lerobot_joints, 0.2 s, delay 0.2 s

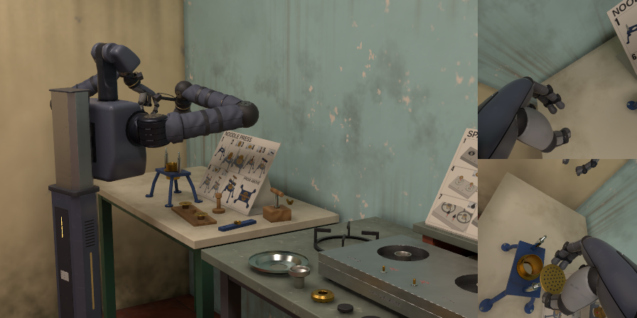R joints 97 33 -75 126 82 -74 42, 395 9 1030, 0 0 -100, 58 81 0, 45, tips 15 16 125, 24 76 125, 6 76 125, -10 41 61, -21 40 55. L joints 96 68 -63 118 84 -90 39, 480 281 1093, 0 0 -100, -98 17 0, 31, tips 15 -24 124, 24 -70 126, 6 -70 125, -10 -40 66, -21 -39 59. Torso joints 615. Base. Camera -1532 -2046 1482, 73 66 -19, 67 -75 -1
{"right_j1.pos": 97.0, "right_j2.pos": 32.8, "right_j3.pos": -74.7, "right_j4.pos": 125.6, "right_j5.pos": 82.2, "right_j6.pos": -73.7, "right_j7.pos": 41.8, "right_grip.pos": 47, "right_thumb_x.pos": 14.8, "right_thumb_y.pos": 15.9, "right_thumb_z.pos": 124.6, "right_index_x.pos": 23.8, "right_index_y.pos": 76.0, "right_index_z.pos": 125.4, "right_middle_x.pos": 5.9, "right_middle_y.pos": 76.1, "right_middle_z.pos": 124.9, "right_ring_x.pos": -9.6, "right_ring_y.pos": 40.8, "right_ring_z.pos": 60.7, "right_little_x.pos": -21.5, "right_little_y.pos": 40.2, "right_little_z.pos": 55.1, "left_j1.pos": 96.4, "left_j2.pos": 68.0, "left_j3.pos": -63.0, "left_j4.pos": 117.6, "left_j5.pos": 84.0, "left_j6.pos": -89.6, "left_j7.pos": 38.6, "left_grip.pos": 32, "left_thumb_x.pos": 15.2, "left_thumb_y.pos": -24.0, "left_thumb_z.pos": 124.4, "left_index_x.pos": 23.8, "left_index_y.pos": -69.5, "left_index_z.pos": 125.7, "left_middle_x.pos": 5.9, "left_middle_y.pos": -69.9, "left_middle_z.pos": 125.4, "left_ring_x.pos": -9.8, "left_ring_y.pos": -40.1, "left_ring_z.pos": 65.6, "left_little_x.pos": -21.4, "left_little_y.pos": -39.3, "left_little_z.pos": 59.4, "t1.pos": 615.0, "forward.pos": 0.0, "left.pos": 0.0, "turn_left.pos": 0.0}

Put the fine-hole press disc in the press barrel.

{"right_j1.pos": 99.0, "right_j2.pos": 23.2, "right_j3.pos": -79.7, "right_j4.pos": 123.7, "right_j5.pos": 70.7, "right_j6.pos": -81.1, "right_j7.pos": 66.6, "right_grip.pos": 31, "right_thumb_x.pos": 14.9, "right_thumb_y.pos": 21.7, "right_thumb_z.pos": 123.7, "right_index_x.pos": 23.1, "right_index_y.pos": 73.8, "right_index_z.pos": 124.9, "right_middle_x.pos": 5.9, "right_middle_y.pos": 73.7, "right_middle_z.pos": 124.5, "right_ring_x.pos": -9.7, "right_ring_y.pos": 41.0, "right_ring_z.pos": 60.7, "right_little_x.pos": -21.3, "right_little_y.pos": 40.2, "right_little_z.pos": 55.1, "left_j1.pos": 96.4, "left_j2.pos": 68.0, "left_j3.pos": -63.0, "left_j4.pos": 117.6, "left_j5.pos": 84.0, "left_j6.pos": -89.6, "left_j7.pos": 38.6, "left_grip.pos": 31, "left_thumb_x.pos": 15.3, "left_thumb_y.pos": -24.0, "left_thumb_z.pos": 124.4, "left_index_x.pos": 23.8, "left_index_y.pos": -68.7, "left_index_z.pos": 125.2, "left_middle_x.pos": 6.0, "left_middle_y.pos": -69.9, "left_middle_z.pos": 125.4, "left_ring_x.pos": -9.9, "left_ring_y.pos": -40.2, "left_ring_z.pos": 66.3, "left_little_x.pos": -21.3, "left_little_y.pos": -39.1, "left_little_z.pos": 59.7, "t1.pos": 615.0, "forward.pos": 0.0, "left.pos": 0.0, "turn_left.pos": 0.0}
